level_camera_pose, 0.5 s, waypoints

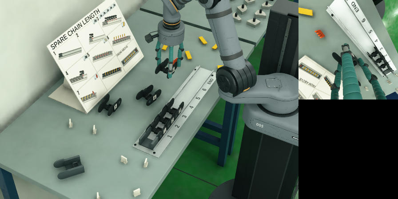R 76 1173 1494, -1 100 1, 88 2 -48, 75. Base. Camera 1272, 0 67 74, 100 0 0
R519793623499600501588502452075 B500500500

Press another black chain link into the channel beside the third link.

R530798599500600500589501455066
